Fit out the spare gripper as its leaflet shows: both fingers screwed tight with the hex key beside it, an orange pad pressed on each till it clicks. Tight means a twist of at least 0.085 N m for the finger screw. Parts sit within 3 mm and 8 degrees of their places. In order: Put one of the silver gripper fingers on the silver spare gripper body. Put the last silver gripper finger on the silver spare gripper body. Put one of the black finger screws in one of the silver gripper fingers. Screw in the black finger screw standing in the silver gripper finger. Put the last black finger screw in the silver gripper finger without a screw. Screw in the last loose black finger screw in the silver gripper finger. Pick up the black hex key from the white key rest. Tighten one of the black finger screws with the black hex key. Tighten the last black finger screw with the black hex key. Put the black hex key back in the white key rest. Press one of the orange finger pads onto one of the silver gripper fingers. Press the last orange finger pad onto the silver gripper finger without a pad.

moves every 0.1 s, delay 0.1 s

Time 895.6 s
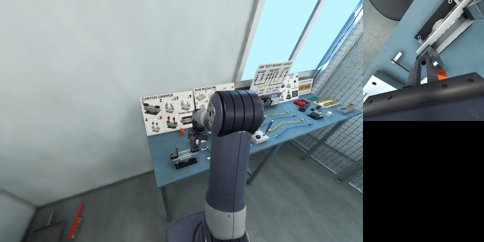C538 R520646373500600500402500520012e524536306

R500499499500547500500
R500499499500559500500
R500499499500560500500
R500499499500560500500
R500499500500560499500
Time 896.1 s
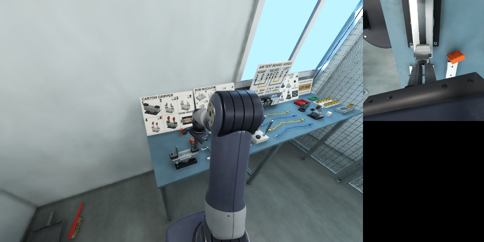C538 R520646373500600500464500593008e524536306

R500499500500561499500
R500500500500560500500
R500500500501559500500
R500500500501560500500
R500500500500560500500
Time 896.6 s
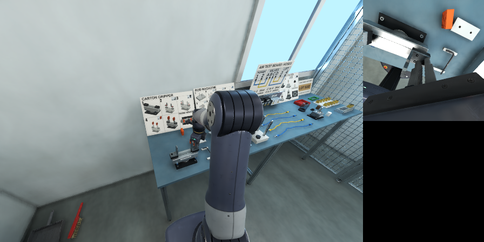C538 R520646373500600500568500573008e524536306

R500500501500560500500
R500500501500559500500
R500500501501559500500
R500500501501560500500
R501500501501560500500
